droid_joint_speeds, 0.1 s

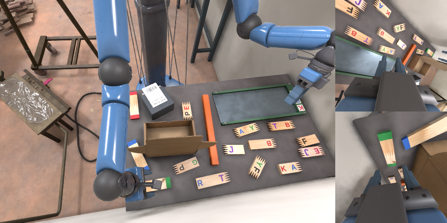R joints 23 45 47 22 -94 85, 658 -374 974, 11 36 -93, -95 30 0, 62. L joints 10 32 92 27 -110 5, 639 217 1100, 27 -39 -88, -2 -92 40, 26. Torso joints 772. Base. Camera 712 -353 1662, -37 22 -90, 45 89 3

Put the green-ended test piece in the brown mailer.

[0.00, -0.03, 0.04, 0.00, -0.01, 0.01, 0.34, 0.00, -0.01, 0.00, 0.00, 0.02, -0.01, 0.72, -0.087, 0.000, 0.000, 0.00]
